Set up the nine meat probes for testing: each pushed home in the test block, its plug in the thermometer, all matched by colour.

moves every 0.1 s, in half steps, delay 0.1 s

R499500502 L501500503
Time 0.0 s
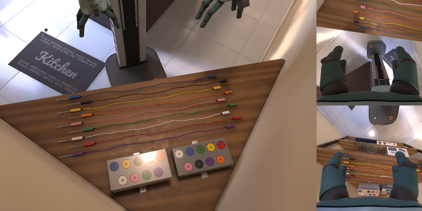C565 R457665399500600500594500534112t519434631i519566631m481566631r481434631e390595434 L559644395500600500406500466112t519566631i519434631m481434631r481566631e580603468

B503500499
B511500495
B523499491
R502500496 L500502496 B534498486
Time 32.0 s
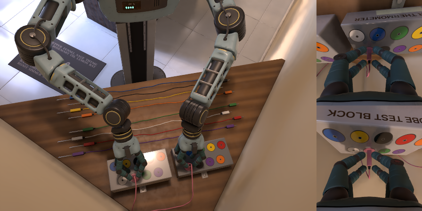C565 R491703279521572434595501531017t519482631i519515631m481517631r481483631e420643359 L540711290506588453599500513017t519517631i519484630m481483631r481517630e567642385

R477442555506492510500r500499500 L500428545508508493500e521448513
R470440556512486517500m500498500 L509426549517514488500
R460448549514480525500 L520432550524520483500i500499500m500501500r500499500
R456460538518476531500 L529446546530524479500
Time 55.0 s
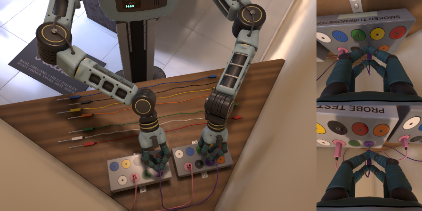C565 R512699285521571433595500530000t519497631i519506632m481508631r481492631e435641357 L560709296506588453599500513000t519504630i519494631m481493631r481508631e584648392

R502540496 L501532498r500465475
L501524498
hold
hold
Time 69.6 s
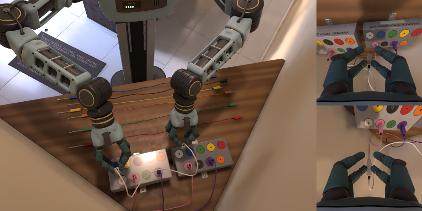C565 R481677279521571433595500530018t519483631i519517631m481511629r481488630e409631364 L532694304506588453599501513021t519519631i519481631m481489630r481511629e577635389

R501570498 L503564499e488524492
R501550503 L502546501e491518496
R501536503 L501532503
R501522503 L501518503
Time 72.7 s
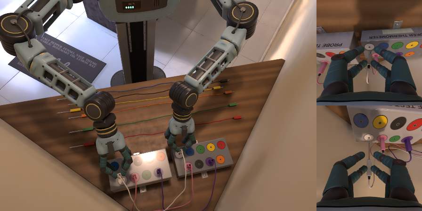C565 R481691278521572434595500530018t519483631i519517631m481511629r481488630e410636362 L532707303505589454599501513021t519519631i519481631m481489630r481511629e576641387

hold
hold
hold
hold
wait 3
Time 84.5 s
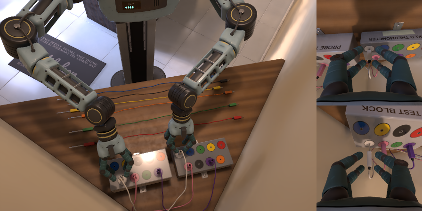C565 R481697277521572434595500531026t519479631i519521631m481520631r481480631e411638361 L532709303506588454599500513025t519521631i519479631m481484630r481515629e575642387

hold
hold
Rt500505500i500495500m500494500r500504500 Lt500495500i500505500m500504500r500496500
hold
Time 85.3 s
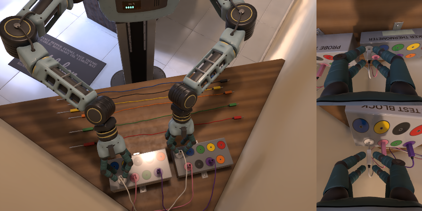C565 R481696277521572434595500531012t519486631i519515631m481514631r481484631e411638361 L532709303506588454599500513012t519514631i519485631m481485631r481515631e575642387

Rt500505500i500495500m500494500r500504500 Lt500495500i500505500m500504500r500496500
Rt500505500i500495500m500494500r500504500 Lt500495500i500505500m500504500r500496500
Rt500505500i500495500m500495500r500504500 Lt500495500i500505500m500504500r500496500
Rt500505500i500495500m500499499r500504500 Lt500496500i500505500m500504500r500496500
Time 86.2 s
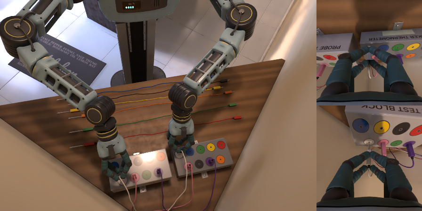C565 R481696277521572434595500531000t519495633i519508633m481509631r481488631e411638361 L532709303506588454599500513000t519505630i519494631m481492630r481508631e575642387

Rt500520487i500469480m500471483r500529484 Li500528482
Rt500522487i500467478m500469481r500530482
R500500504t500523485i500465475m500467477r500533478 Lt500480488i500531479m500531480r500469480
R500506504t500525484i500463472m500465474r500535476 L499502502t500479486i500533476m500533477r500467477
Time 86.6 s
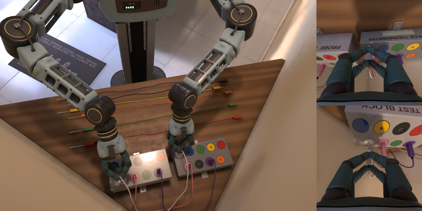C565 R481696277521572434595500531000t519497631i519506632m481506631r481491631e411638361 L532709303506588454599500513000t519504630i519494631m481492630r481508630e575642387

R498516504m500464474 L499504502t500478486i500534475m500534476r500467476
R499526502i500462472 L499510502r500466476
R499536502 L500514500
R500546500 L501520498
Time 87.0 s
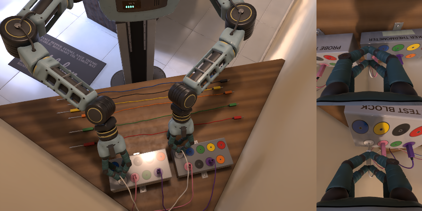C565 R481697277522571433595500531000t519497631i519506632m481506631r481491631e411639361 L532709303506588453599500513000t519503630i519494631m481492630r481507630e575642387

R499554497 L502526496
R500552496t500525484 L502530496
R499540497 L502530496
R499528497 L501524498
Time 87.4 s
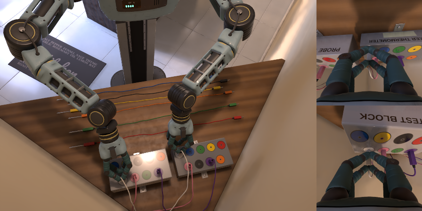C565 R481703277522571433595500531000t519497631i519506632m481506631r481491631e413642361 L532711303506588452599500513000t519503630i519494631m481492630r481507630e574643387

hold
hold
hold
R499514497t500521486i500466475m500468477r500532478 L501514498t500482489i500530479m500530480r500470480
R499506497t500506494i500483489m500485490r500516491 L501508498t500495496i500514491m500515492r500486492
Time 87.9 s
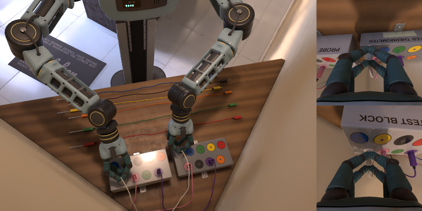C565 R481703277522570432595500531000t519497631i519506632m481506631r481491631e413643360 L532711303506587452599500513000t519503630i519494631m481492630r481507630e574644387

R499502497t500489500i500506498m500506499r500496499 L501502498t500511500i500493499m500495499r500506499
R497496501t500483500i500515499m500514500r500488500 L500496500t500517501i500485501m500487501r500513501
R495484511504500502500m500516501r500486501 L501480507m500485502r500515502
R491466527504498504500t500491501i500511501m500515501r500488501e482472509 L499462520504502497500m500486502r500514502
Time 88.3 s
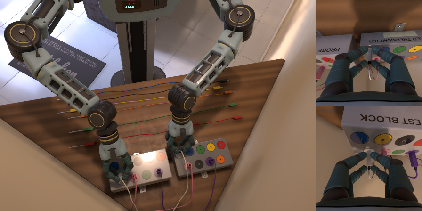C565 R481704277521572434595500531013t519484630i519513630m481514630r481485630e413643361 L532711302506588454599500513014t519516630i519486630m481486630r481515630e574644387

R486450547505496507500m500505501r500496501 L498440535506504496500m500495501r500505501
R479442559506492510500 L499428547510508494500e513456509
R471442566510486516500m500498500 L507424553517514488500m500502500r500498500
R464446567514482525500r500501500 L515428559524520483500
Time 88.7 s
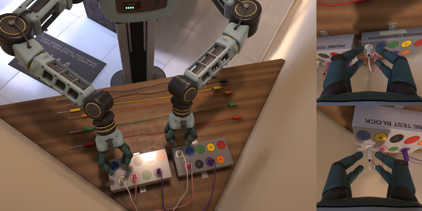C565 R478696284520574436594503533026t519479631i519520631m481523632r481478631e408637363 L532702308507590456599497510025t519521631i519480631m481478631r481523631e577639388

R461460565518478531500 L525442562530524479500
R461470561519474534500 L530456560533526479500
R462480555521472535500 L534466557533526479500
R462486550521472535500 L535472555534526477500
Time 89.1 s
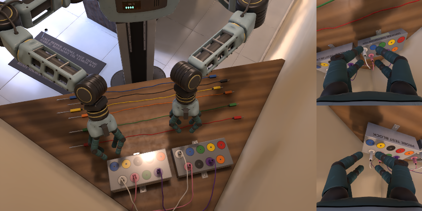C565 R472689294515583446587515546026t519479631i519521631m481522631r481479631e402632367 L536692318513595470599485495026t519521631i519480631m481479631r481521631e580631391

R461490547522474536500 L536474554534526477500
R461490547521474535500e499478506 L536478554534528477500
R462492548521474535500 L536480554534528477500
R462494548521474535500 L535484555534528477500
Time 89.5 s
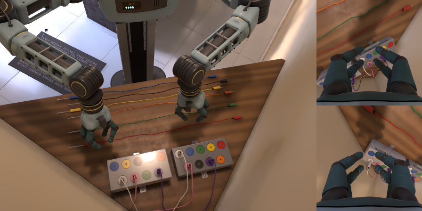C565 R465688303505590458575525561026t519479631i519521631m481522631r481479631e399629369 L542688327522596485594475476026t519521631i519480631m481479631r481521631e581628392

R462498548521474535500 L535490555534526477500
R462504550522474536500 L535498555534526477500
R462512550522474536500 L537508556534526477500
R461518552522474536500 L536516558534528477500
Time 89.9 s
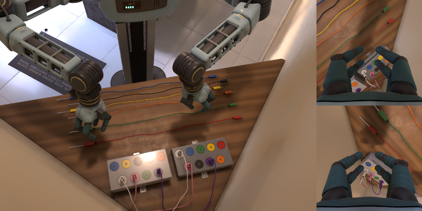C565 R458688311492595469559530575026t519479631i519521631m481522631r481479631e399626370 L548687336534594499584469456026t519521631i519480631m481479631r481521631e581626393

R461522552521474535500 L536522558532528476500
R462524553521474535500 L536526558532526476500
R462524553521474535500 L536528558532526476500e492490498
R462526553521474535500 L535528560534526477500e489486499
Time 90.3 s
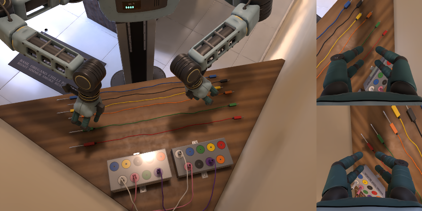C565 R451691320477595478540530586026t519479631i519521631m481522631r481479631e399626370 L554690346547588509571468437026t519521631i519480631m481479631r481521631e582626393

R462526553521474535500 L535528560534526477500
R462526553521474535500 L533528559534526477500
R464526554521474535500e513498493 L534528557533526479500
R465528552521474535500e515496492 L534530557533526479500
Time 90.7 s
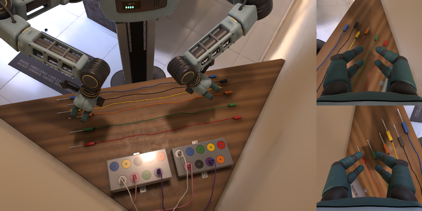C565 R444696328461591484521526594026t519479631i519521631m481522631r481479631e399626370 L561695355561577517556473422026t519521631i519480631m481479631r481521631e581625393

R465528552519474534500 L533530559531526478500
R465528552519474534500 L533532559532526476500
R465530552521474535500 L533532559532526476500
R463534551521474535500 L534536557533526479500
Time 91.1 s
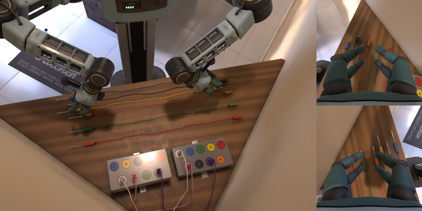C565 R438701337446583486501517599026t519479631i519521631m481522631r481479631e401626369 L567700365574565520540482410026t519521631i519480631m481479631r481521631e581627393

R462546546520476532500 L537546552530526479500
R459556538516478530500 L539558547527522482500
R462562523513484522500 L538562535521518486500
R465560512510488516500 L533562523514512489500
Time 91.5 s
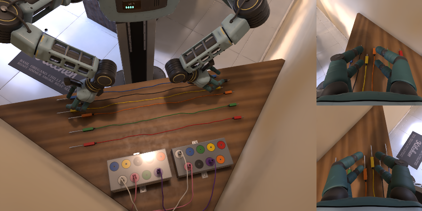C565 R431709344433573486485504599026t519479631i519521631m481522631r481479631e403629367 L573708373584552519525495403026t519521631i519480631m481479631r481521631e580631391

R474550503 L525550513510508494500
R482538500502496505500 L519538507
R488524501501498503500 L513524506503502499500
R495512502 L506514505
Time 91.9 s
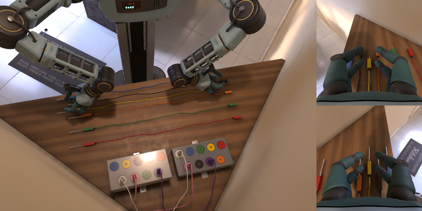C565 R426717344430570486481500598026t519479631i519521631m481522631r481479631e405633365 L578716375587547518520500402026t519521631i519480631m481479631r481521631e579637389

L503506504
hold
hold
R499508502t500504500i500497500m500496500r500504500 L500508500i500501500m500501500r500499500
R499518502498498499500t500509497i500486496m500486496r500514496 L500518500t500494499i500510497m500510497r500489497
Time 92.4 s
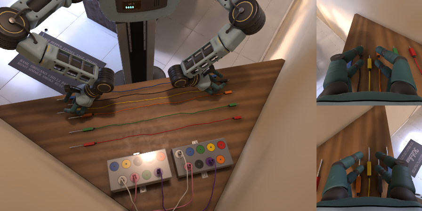C565 R426718344429569486480499598026t519479631i519521631m481522631r481479631e405634365 L578718376587547517520500402026t519521631i519480631m481479631r481521631e579638389

R499526502t500503500i500497500m500496500r500503500e500524496 L500526500t500498500i500502500m500502500r500498500
R500526500t500512496i500483493m500483493r500517493e500526496 L499526502t500492498i500513496m500513496r500487496
R499524502t500498501i500504501m500504501r500496501e502528496 L499524502t500501501i500497501m500497501r500503501
R501520503i500505502 L501520503
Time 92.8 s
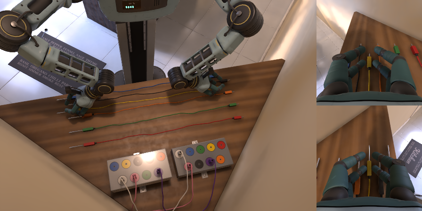C565 R426722344429569485480500598010t519486630i519512629m481512629r481488629e405637364 L578721375587547518520500402016t519517630i519485630m481485630r481515630e578640389

R501514503 L501514503
R501508503 L501508503
Rr500498501
hold
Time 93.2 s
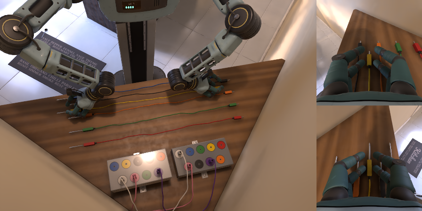C565 R426725344430570485479500598017t519483631i519516631m481517630r481483630e406639364 L578724375587547517520500402020t519519631i519482631m481482631r481518631e578643388

Ri500501500
hold
L501500503
Rm500492500r500508500
Rm500479491r500521491
Rm500479490r500521490
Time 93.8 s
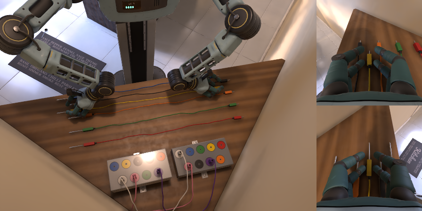C565 R426725344430570485479500598018t519483631i519517631m481514631r481486631e406639364 L578724375587547517520500402021t519519631i519482631m481481631r481519631e578643388

Rm500479489r500521489
Rm500480489
hold
Rm500480489
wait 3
Lm500517496r500483496
Lm500521491r500479491
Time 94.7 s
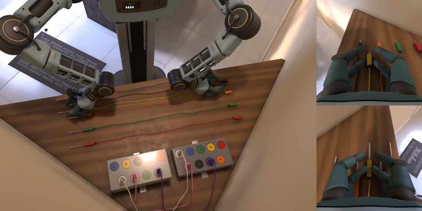C565 R426725344430570485479500598018t519483631i519517631m481511629r481488630e406639364 L578724375587547517520500402021t519519631i519482631m481481631r481519631e578643388

Lm500521490r500479490
Lm500521489r500479489
hold
hold
Lm500520489
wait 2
R504482502496506494500 L497482501494496504500
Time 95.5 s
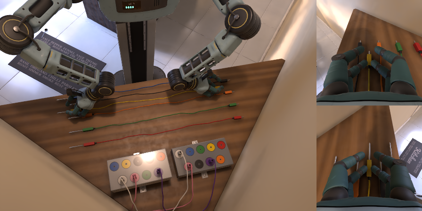C565 R426725344430570485479500598018t519483631i519517631m481511629r481488630e406639364 L578724375587547517520500402021t519519631i519482631m481489629r481511629e578643388

R507464504493510487500 L494464499487490509500
R512442504487516478500 L490442497479482516500
R515428505485520472500 L487428498474478521500
R517418506482524469500 L486416497471476521500
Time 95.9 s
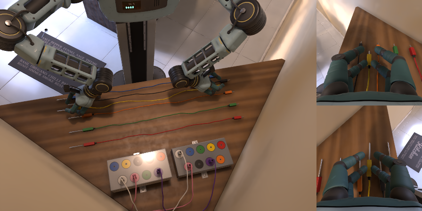C565 R427719344435575486486506599018t519483631i519517631m481511629r481488630e402637366 L577718375582554519526494404021t519519631i519482631m481489629r481511629e581639390

R520412505481526466500 L484412496469474522500
R521414502481526466500 L486414493469472522500
R522416496481526466500 L488418487468472524500e539448547
R529422483481526466500 L494426477469472522500
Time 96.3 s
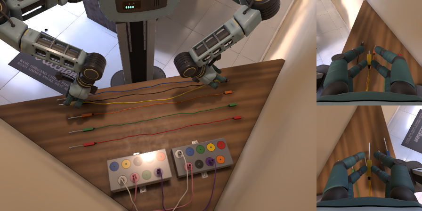C565 R431705345449585486503518598018t519483631i519517631m481511629r481488630e392632374 L574704374571568519542481411021t519519631i519482631m481489629r481511629e589628397

R533428470481526466500 L500436464469472522500
R538432459481526466500 L505444453469472522500
R542436452479526465500 L508450448468474524500
R543436450479526465500e502480505 L509450446468474524500
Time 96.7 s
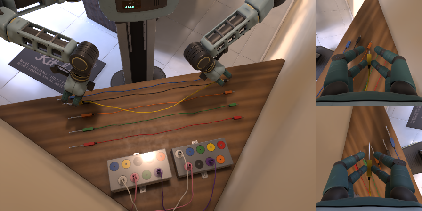C565 R437693339464592482522527594018t519483631i519517631m481511629r481488630e387630379 L573694367558580516559473424021t519519631i519482631m481489629r481511629e595622404

R543438450479526465500 L509452446468474524500
R543438450479526465500 L508452448468474524500
R546438449479526465500 L509452446466474523500
R546438449479526465500 L509452446466472523500
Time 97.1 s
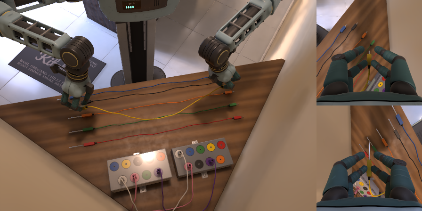C565 R444683330480595476542531585018t519483631i519517631m481511629r481488630e387627379 L574686357543590508574470440021t519519631i519482631m481489629r481511629e599620409

R546438449479526465500 L507452445466474523500
R546440449479524465500 L506454447468474524500
R545442451479524465500 L504456446469474522500
R541450454482522469500 L504462448471476521500
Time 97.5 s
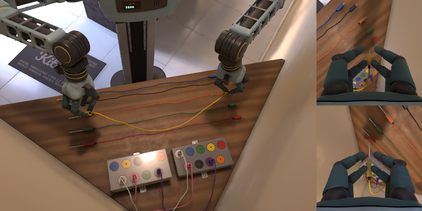C565 R452672321495594467561529574018t519483631i519517631m481511629r481488630e389625378 L575678348530595496586472458021t519519631i519482631m481489629r481511629e601620413

R535458457485518472500 L504470453474480516500
R523474471489512481500 L502480470483488512500
hold
hold
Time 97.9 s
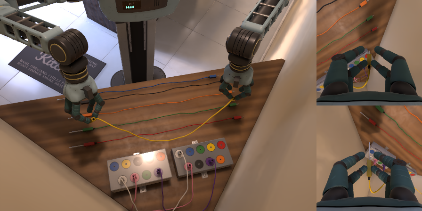C565 R458666313505591459572525565018t519483631i519517631m481511629r481488630e391624377 L575673340521597487593476471021t519519631i519482631m481489629r481511629e602620414

R499498502
L499498502498500499500
hold
hold
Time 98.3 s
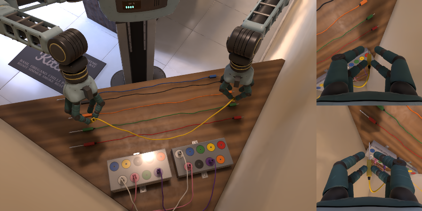C565 R458666313505591459572525564018t519483631i519517631m481511629r481488630e391624377 L575673340521597486593476472021t519519631i519482631m481489629r481511629e602620414

hold
R510496485496504494500 L499498484496496504500
R522494464493510487500e521492486 L499496462489490508500e487498485
R535494439489514481500 L498496432482486513500
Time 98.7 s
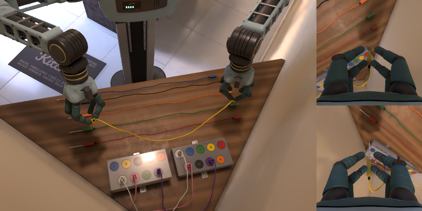C565 R459665312506590458573525563018t519483631i519517631m481511629r481488630e391624377 L575673338520597485593476473021t519519631i519482631m481489629r481511629e602620414

R541498422488516479500 L499500412479484516500
R547502407486518475500 L496504395476480517500
R552504396482520473500 L496504384473478518500
R556506389481522470500 L495504377470478519500
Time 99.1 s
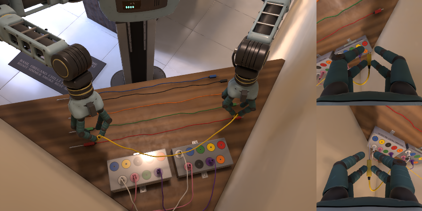C565 R466665298513586451582519554018t519483631i519517631m481511629r481488630e397623372 L575673323513596476597483485021t519519631i519482631m481489629r481511629e598621408

R558506388481522470500 L494504374470478521500
R564506391482522469500e579516459 L491508375470478521500
R567508397481520470500 L487516379472478520500
R572512420483518476500 L477540399474482516500
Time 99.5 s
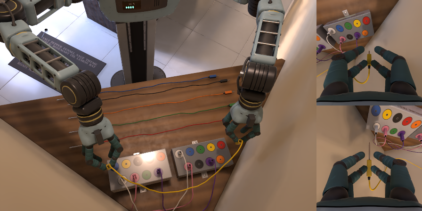C565 R476667278520579441590509542018t519483631i519517631m481511629r481488630e408626365 L573674301506592462600493500021t519519631i519482631m481489629r481511629e589626398

R570512454487514482500 L470564431481486511500
R546506516492510489500 L464564496486488506500
R517498573495508493500 L464546558492490503500e555490534
R487490614497508496500 L465520610496492500500e583464562
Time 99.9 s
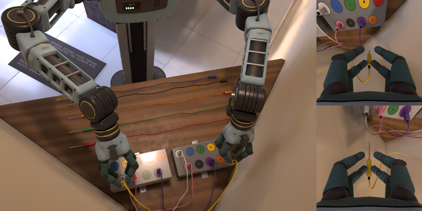C565 R486669271522573435594502534018t519483631i519517631m481511629r481488630e419628361 L568684290504589454600500509021t519519631i519482631m481489629r481511629e581633391

R476496629498506499500 L468508627499494502500
R477528605500506500500 L474528606
R484564568 L484558568502496501500
R495590529e490526497 L492582530
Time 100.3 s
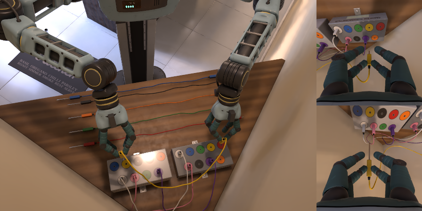C565 R483669291520571433595502530018t519483631i519517631m481511629r481488630e407625366 L563687309505588452599501513021t519519631i519482631m481489629r481511629e595627402

R499594506e504526491 L498586508
R501584498 L500576500
R502568501 L502560501
R501550503 L499544502
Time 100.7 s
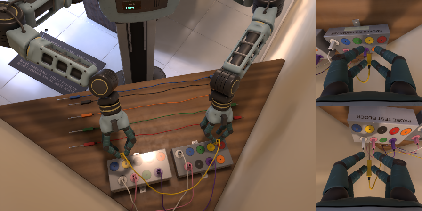C565 R483685292520572433595502530018t519483631i519517631m481511629r481488630e406630365 L563701310506588453599500514021t519519631i519482631m481489629r481511629e596632401

R499536502 L499532502
R499522502 L500520500
R499514502 L502512501
hold
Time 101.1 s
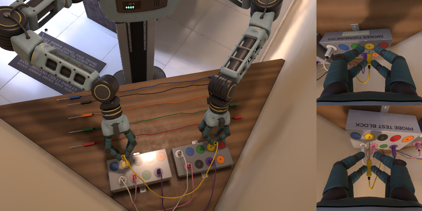C565 R483691292520572433595502530018t519483631i519517631m481511629r481488630e407633364 L563707310506588453599501514021t519519631i519482631m481489629r481511629e595635400

L501500503
R499498502
hold
hold
hold
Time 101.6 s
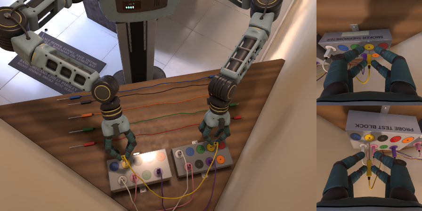C565 R483692292520572433595502530018t519483631i519517631m481511629r481488630e407633364 L563707310506588453599501514021t519519631i519482631m481489629r481511629e595635400

hold
R499510502 L498506504
R498520504 L498514504501500503500
R499524502 L498520504
R499522502 L501518503
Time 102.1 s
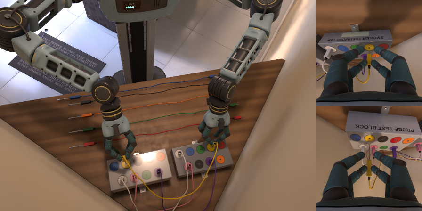C565 R483693292520572433595502530018t519483631i519517631m481511629r481488630e407634364 L563708310506588453599501514021t519519631i519482631m481489629r481511629e595636400

R499518502 L500514504
R500518504 L500512504
R500520504 L498510504
R501524503 L499510502
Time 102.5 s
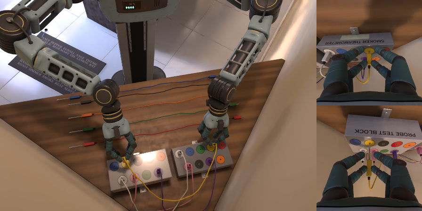C565 R483697292520572433595502530018t519483631i519517631m481511629r481488630e407636363 L563711310505588454599502514021t519519631i519482631m481489629r481511629e595637400

R500528500 L499510502
R500528500e502528496 L502510501
R499526502 L500510500
R498520504 L499508502
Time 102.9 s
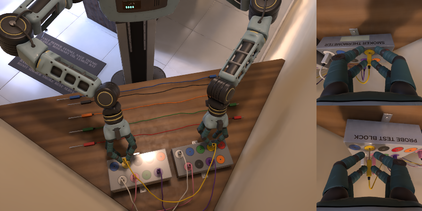C565 R483701292520572433595502530018t519483631i519517631m481511629r481488630e408639363 L563712310505588453599502513021t519519631i519482631m481489629r481511629e595638399

R499516502 L499508502
hold
R500506500
hold
